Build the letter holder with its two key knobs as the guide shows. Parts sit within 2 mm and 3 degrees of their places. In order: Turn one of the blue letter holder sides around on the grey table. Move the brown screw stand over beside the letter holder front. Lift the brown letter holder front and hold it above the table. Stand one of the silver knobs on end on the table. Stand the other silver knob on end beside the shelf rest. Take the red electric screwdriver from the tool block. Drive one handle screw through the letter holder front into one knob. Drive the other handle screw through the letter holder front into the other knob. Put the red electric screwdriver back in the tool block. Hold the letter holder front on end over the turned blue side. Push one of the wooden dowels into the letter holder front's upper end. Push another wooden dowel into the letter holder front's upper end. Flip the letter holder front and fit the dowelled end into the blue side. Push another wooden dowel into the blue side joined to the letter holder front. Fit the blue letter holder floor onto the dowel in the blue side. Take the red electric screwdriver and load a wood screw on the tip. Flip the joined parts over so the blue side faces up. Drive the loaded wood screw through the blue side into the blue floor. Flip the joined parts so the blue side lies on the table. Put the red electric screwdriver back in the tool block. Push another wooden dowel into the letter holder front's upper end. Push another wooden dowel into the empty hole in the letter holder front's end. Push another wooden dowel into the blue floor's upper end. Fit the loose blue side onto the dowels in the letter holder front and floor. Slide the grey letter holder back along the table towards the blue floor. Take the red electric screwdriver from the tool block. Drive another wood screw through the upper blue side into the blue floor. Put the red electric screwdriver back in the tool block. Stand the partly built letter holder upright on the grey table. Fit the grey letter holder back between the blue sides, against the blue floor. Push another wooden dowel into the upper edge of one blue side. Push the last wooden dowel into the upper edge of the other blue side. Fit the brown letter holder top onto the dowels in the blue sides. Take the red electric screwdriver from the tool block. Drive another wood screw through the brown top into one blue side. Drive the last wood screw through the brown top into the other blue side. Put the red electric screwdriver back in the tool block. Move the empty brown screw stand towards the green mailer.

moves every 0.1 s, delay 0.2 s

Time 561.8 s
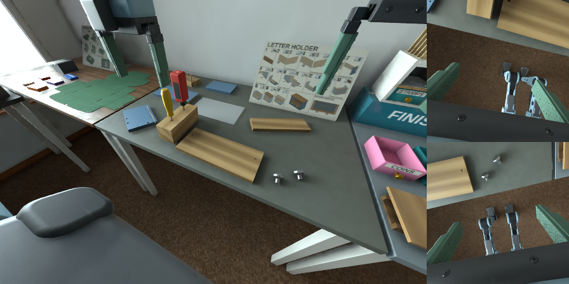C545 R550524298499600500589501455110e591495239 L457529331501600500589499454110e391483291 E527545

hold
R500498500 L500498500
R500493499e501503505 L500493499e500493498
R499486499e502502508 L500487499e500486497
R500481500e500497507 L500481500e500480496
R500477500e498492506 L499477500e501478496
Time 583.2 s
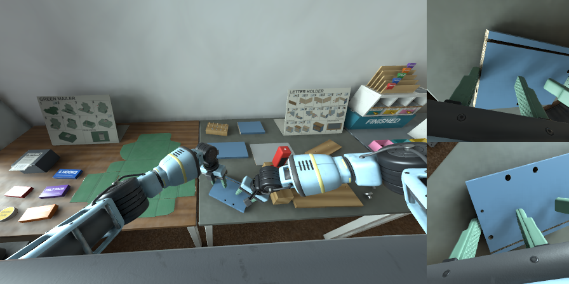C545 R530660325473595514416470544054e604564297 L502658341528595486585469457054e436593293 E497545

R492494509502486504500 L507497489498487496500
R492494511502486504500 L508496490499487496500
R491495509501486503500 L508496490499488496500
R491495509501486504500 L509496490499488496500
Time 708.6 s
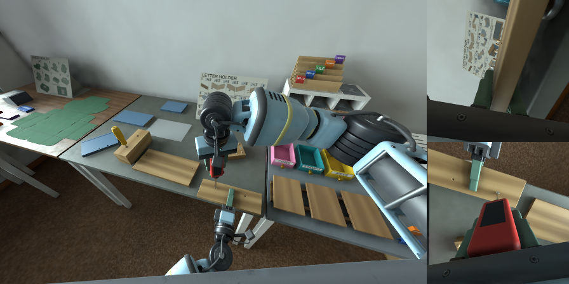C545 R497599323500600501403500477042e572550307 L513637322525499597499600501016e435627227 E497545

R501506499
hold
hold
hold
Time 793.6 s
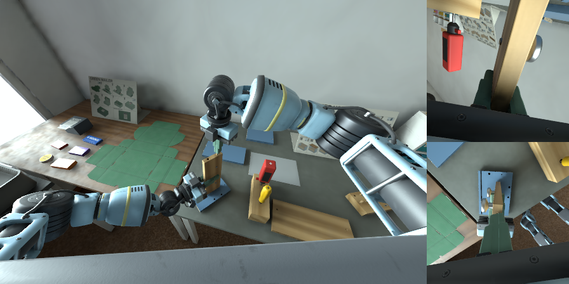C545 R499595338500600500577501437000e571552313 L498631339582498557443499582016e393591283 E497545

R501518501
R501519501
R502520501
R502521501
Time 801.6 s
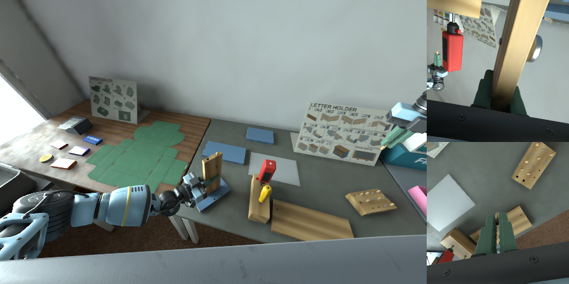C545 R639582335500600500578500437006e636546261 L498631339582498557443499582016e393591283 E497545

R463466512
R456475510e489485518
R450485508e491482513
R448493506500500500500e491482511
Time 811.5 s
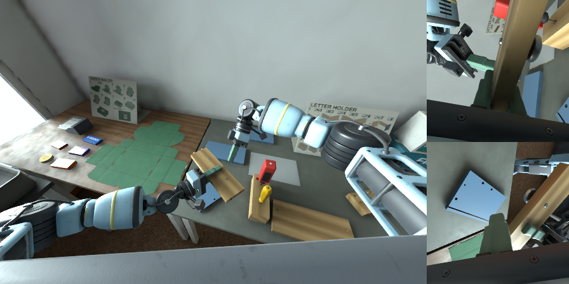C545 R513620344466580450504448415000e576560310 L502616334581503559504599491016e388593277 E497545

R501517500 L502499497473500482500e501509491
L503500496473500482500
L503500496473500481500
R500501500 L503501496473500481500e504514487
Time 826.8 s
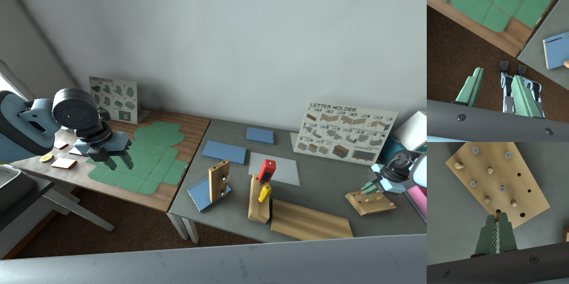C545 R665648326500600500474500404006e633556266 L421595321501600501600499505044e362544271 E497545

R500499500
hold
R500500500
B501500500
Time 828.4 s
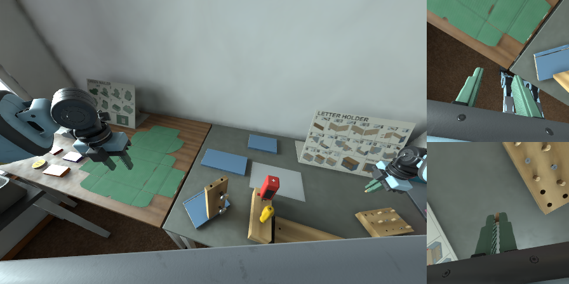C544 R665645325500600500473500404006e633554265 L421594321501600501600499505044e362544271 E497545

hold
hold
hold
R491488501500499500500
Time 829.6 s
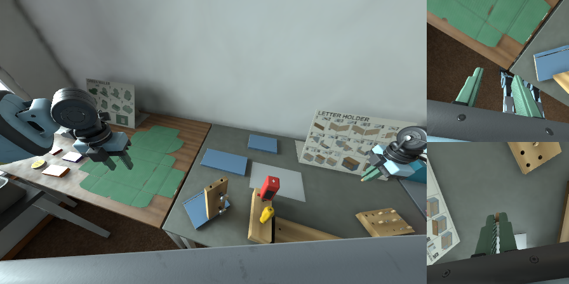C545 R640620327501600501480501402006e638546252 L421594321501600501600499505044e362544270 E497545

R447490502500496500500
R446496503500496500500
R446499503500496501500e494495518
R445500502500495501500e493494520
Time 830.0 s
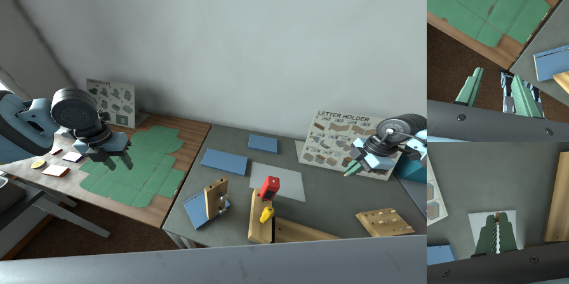C545 R620615327501600500485500401006e638545254 L421594321501600501600499505044e362544270 E497545

R445500502500495500500e490495525
R446501502500496500500
R446500503500496501500
R446501502500496501500
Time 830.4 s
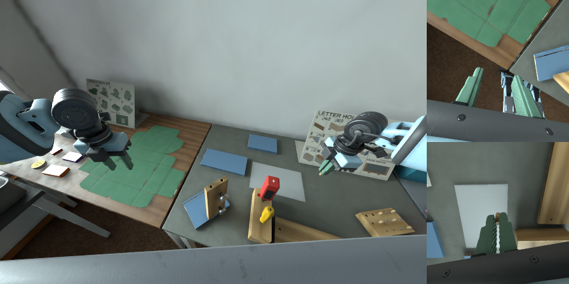C545 R594615329501600500492500400006e633543266 L421594321501600501600499505044e362544270 E497545

R445500502500496500500
R445500503500496500500e477495535
R446500503500495500500e474494535
R446500502500495500500e471497534
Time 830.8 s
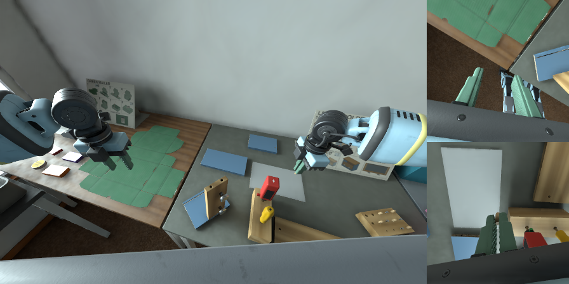C545 R573615330500600500497500400006e628543276 L421594321501600501600499505044e362544270 E497545

R446499502500496501500e468498533
R446502502500496501500e465500532
R446504503500496500500e462502531
R447509503500496500500e459505529
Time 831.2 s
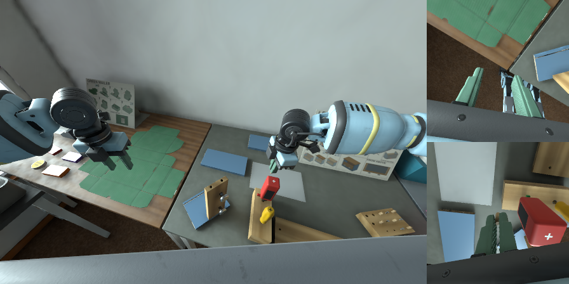C545 R546615331500600500505500400006e611541295 L421594320501600501600499505044e362544270 E497545

R449517502500496501500e458509525
R453525502500496501500
R458531502501497500500
R463539502501497500500
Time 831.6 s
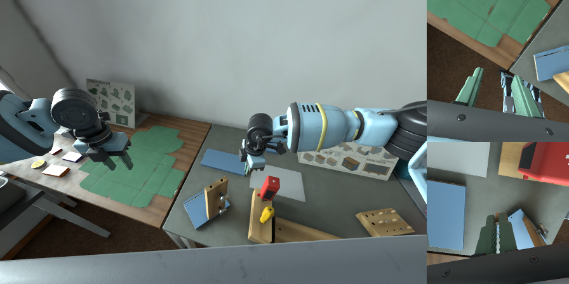C545 R524623332500600499511499401006e593545306 L421594321501600501600499505044e362544270 E497545

R466542502
R468544501500498501500
R471543501500497501500
R478537501
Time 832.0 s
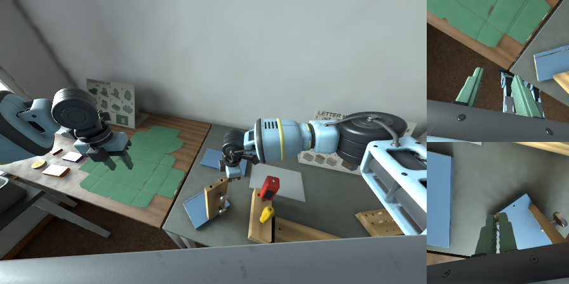C545 R510638333500600500514500401006e580554310 L421594321501600501600499505044e362544270 E497545

R486529501501499500500
R494517501
hold
hold
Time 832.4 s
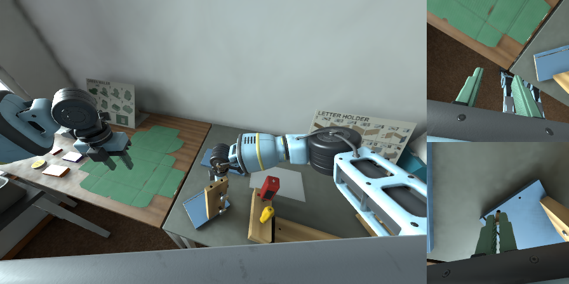C545 R502653333500600500517500401006e568564311 L421594321501600501600499505044e362544270 E497545

hold
hold
R499502500
R498504499
R498506499
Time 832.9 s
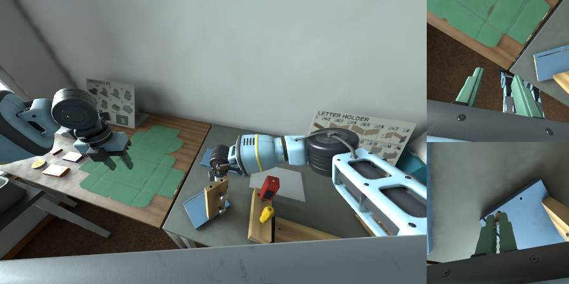C545 R502653334500600500517500401006e567565311 L421594321501600501600499505044e362544270 E497545

R498506499
R498505499
R499505500
R500505501
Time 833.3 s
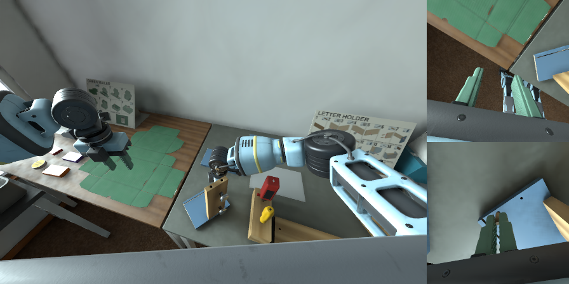C545 R501655333500600500517500401006e566567311 L421594321501600501600499505044e362544270 E497545

R500505500
hold
hold
R500503500
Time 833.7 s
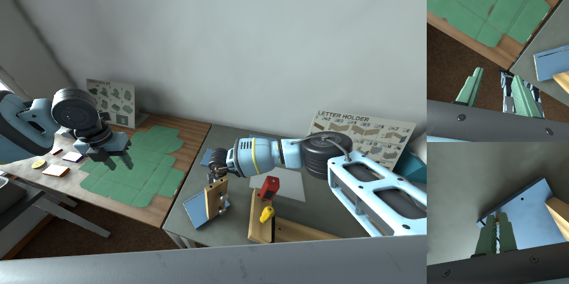C545 R501657333500600500517500401006e565568311 L421594321501600501600499505044e362544270 E497545

R500505500
R500506500
R500507500
hold
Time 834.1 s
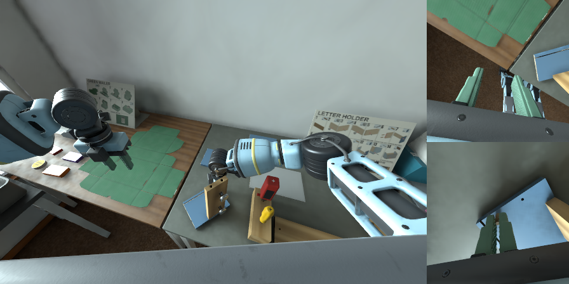C545 R501658333500600500516500401006e565568311 L421594321501600501600499505044e362544271 E497545

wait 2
R500506500
R500507500
R500509501
R500511500
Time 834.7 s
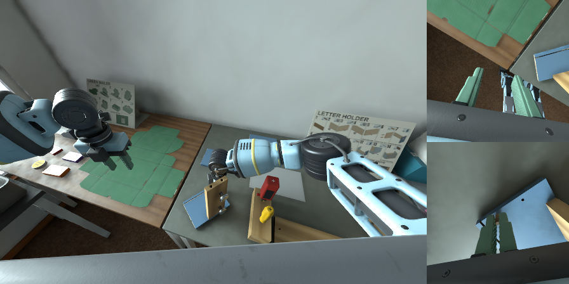C545 R501659333500600500516500401006e565569311 L421594321501600501600499505044e362544271 E497545

hold
hold
R500507500
R500504500500500500510
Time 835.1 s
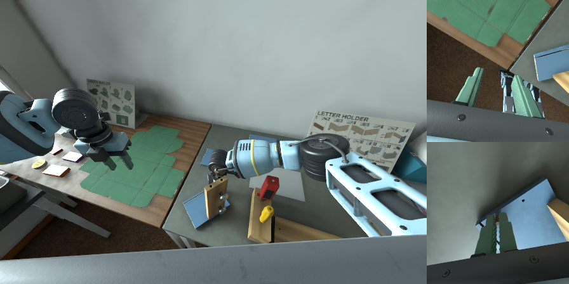C545 R501659334500600500516500401007e565569311 L421594321501600501600499505044e362544271 E497545

R500504501500500500509
R500501501
hold
hold
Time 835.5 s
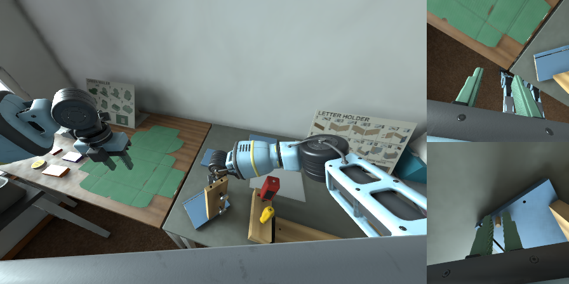C545 R501660333500600500516500401015e565570310 L421594321501600501600499505044e362544270 E497545

R500494500
R500488500
R500488500
R501493499
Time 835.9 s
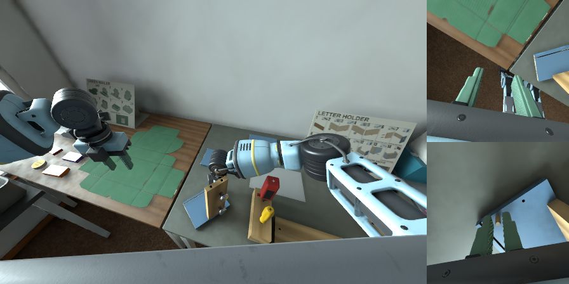C545 R501657333500600500517500401015e566568310 L421594321501600501600499505044e362544270 E497545

R501497499e501495502
hold
hold
R500500500500500500485
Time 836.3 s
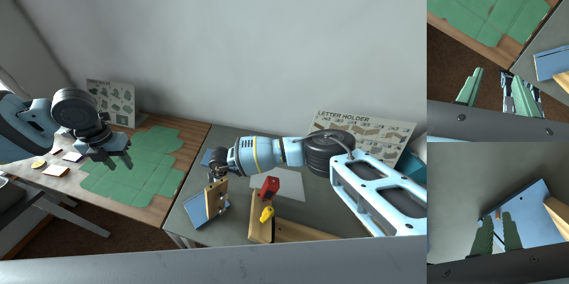C545 R501655333500600500517500401015e566566311 L421594321501600501600499505044e362544270 E497545

hold
hold
hold
R500501500
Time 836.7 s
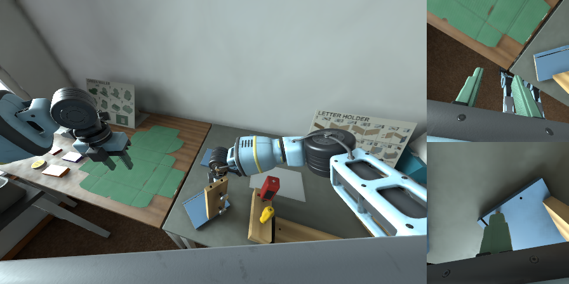C545 R501655333500600500517500401000e566566311 L421594320501600501600499505044e362544270 E497545

R500504500
R500508500
R500510500
R500513500
R500517500
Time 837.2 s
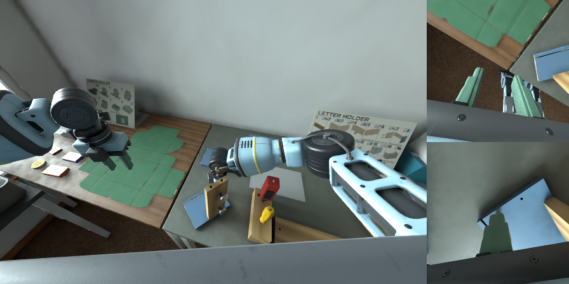C545 R501656333500600500516500401000e566567311 L421594321501600501600499505044e362544270 E497545

R500519500
R500520499
hold
hold
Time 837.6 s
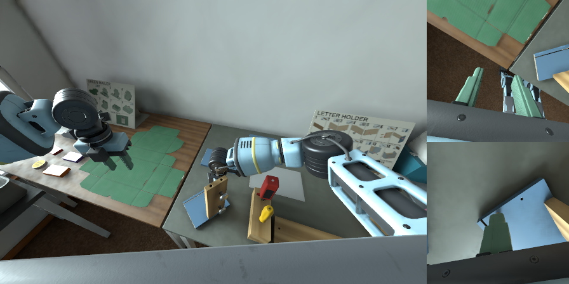C544 R501657334500600501516501401000e565567312 L421594321501600501600499505044e362544271 E497545

hold
R501508500
R501495500
R500479500
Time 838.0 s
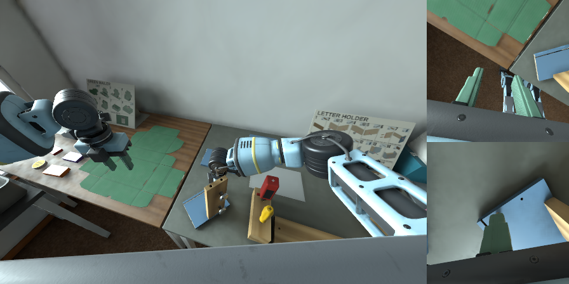C544 R501656334500600501517501401000e565567312 L421594321501600501600499505044e362544271 E497545

R500462501
R500454500
R500453499
R500452500
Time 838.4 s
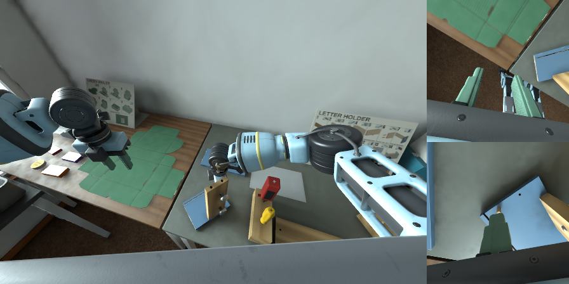C545 R501645333500600501517501401000e569559312 L421594320501600502600499505044e362544270 E497545

R500454500e506471501
R500461500
R500471499
R500486499
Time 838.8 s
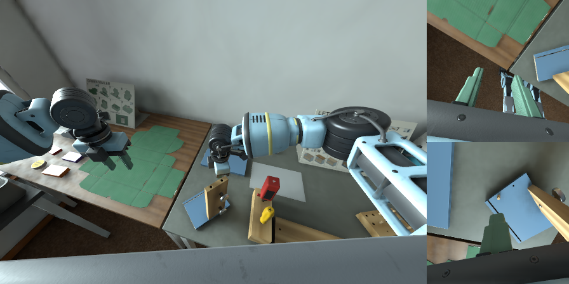C545 R501627333500600501516501401000e572550312 L421594320501600501600499505044e362544270 E497545

hold
hold
R500501500
hold
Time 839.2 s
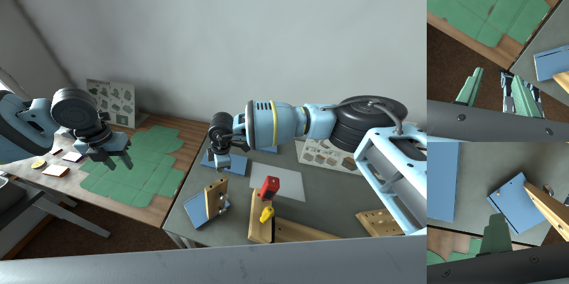C545 R501619333500600500516500401000e573545312 L421594321501600501600499505044e362544270 E497545

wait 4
B500498500
B501493500
B502486500
B504478500
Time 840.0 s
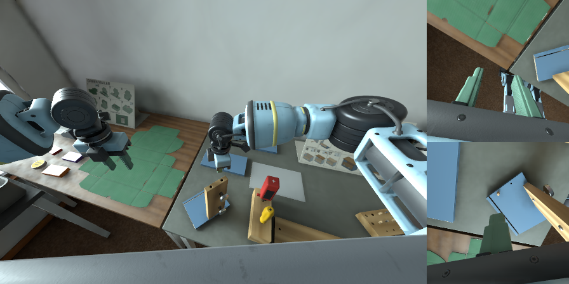C545 R502619333500600500517500401000e574546313 L422594321501600501600499505044e363544270 E497545

B505472500
B506469500
B506468500
B505468500
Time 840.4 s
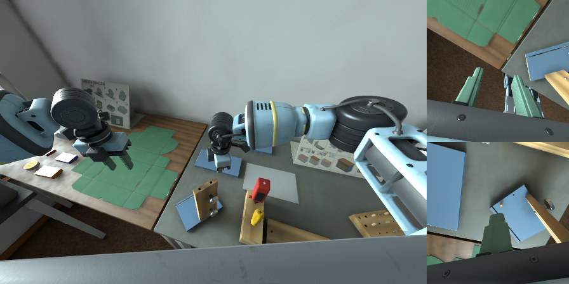C545 R501619333500600500517500401000e571545312 L421594321501600501600499505044e361544270 E497545

B505470500
B504475500
B503481500
B502488500
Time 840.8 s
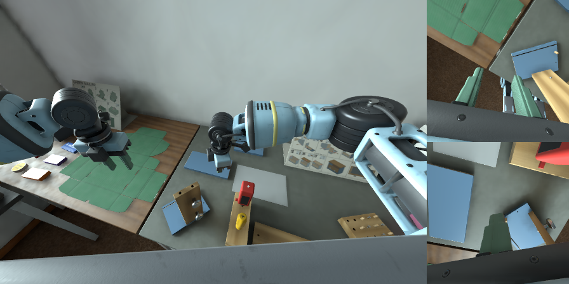C545 R501619333500600500517500401000e571546312 L421594321501600501600499505044e360544270 E497545

hold
hold
hold
hold
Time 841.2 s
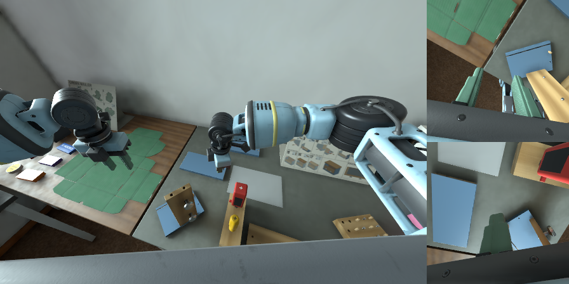C545 R501619333500600500517500401000e573546313 L421594321501600501600499505044e362544270 E497545

hold
hold
hold
hold
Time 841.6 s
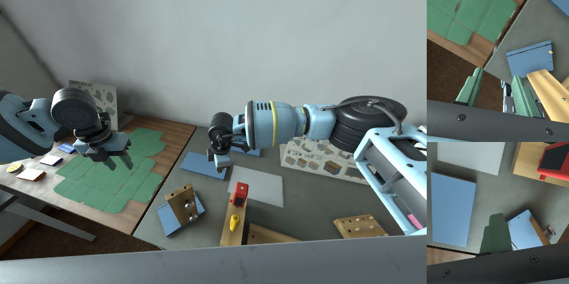C545 R501619333500600500517500401000e573546313 L421594321501600501600499505044e362544270 E497545

R500504499e501508501 L500504500e500509502
R500514498498500500500e503524505 L501514500499500500500e499528505
R500525498e505540509 L500524500498500500500e499545509
R500528499e506546510 L500527500e499551509
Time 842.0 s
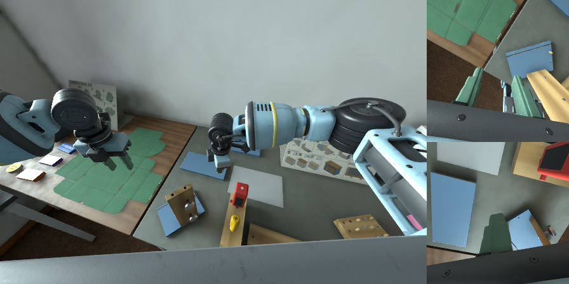C545 R501620332500600500517500401000e573546312 L421595320501600501600499505044e362545270 E497545

R500524501e506544508 L499524500e499549506
R500518501e504537507 L500519500e500541506
R500516501e503534506 L500517500e501537506
R500512502501500500500e503531505 L500513501501500500500e501535506
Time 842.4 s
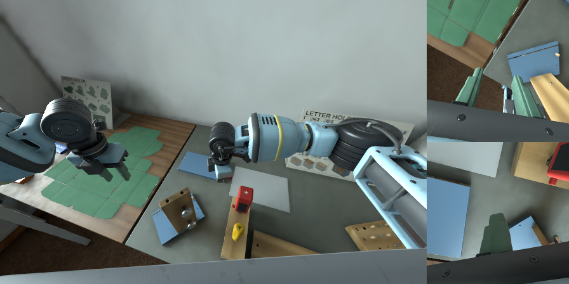C545 R502622323500600498517498401000e576554307 L422596311501600499600499505044e362555264 E497545

R500507502502500500500e503528505 L500507501502500500500e502533507
R500500502e501516503 L500500500e503521506
hold
hold
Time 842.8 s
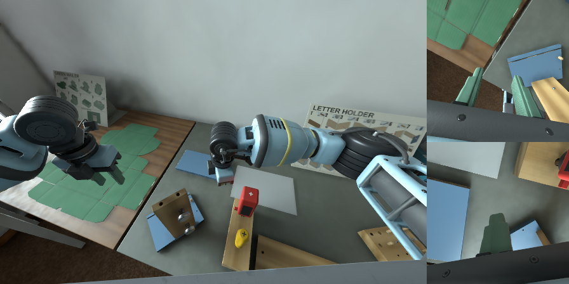C545 R502615318500600500517500401000e577559304 L422590305501600501600499505044e363561261 E497545

R500503499
hold
R500502501499503500500 L503504504
R501504506499512501500 L510510514500502499500e506496510
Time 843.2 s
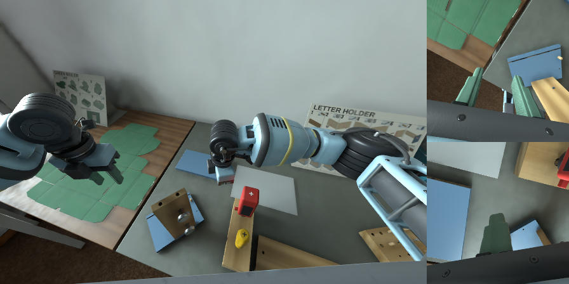C545 R502615318500600500517500401000e577559304 L422590305501600501600499505044e363562262 E497545

R502507511499521502500 L517517524499505498500e510492517
R502509516498528503500 L522521533499506497500e517499523
R502509518497531503540 L526524537499506497540e523509526
R502509518498532503540 L527526538500507497540e527513526
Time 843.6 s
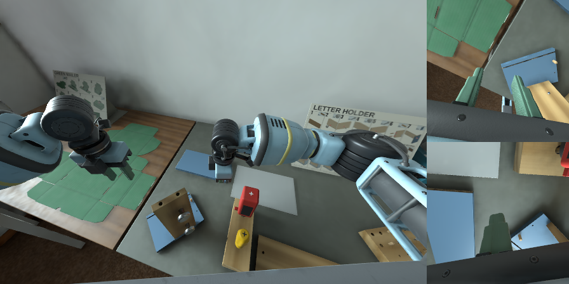C545 R503617321498600499494499400000e578560304 L427595313503600500600497500044e366560266 E497545

R502509518498533503540 L527526538500507496540
R502508518498533503540 L527526538500507496534
R502509519498533503540 L527525539500506497500
R502509519498532503540 L527526539500506497500
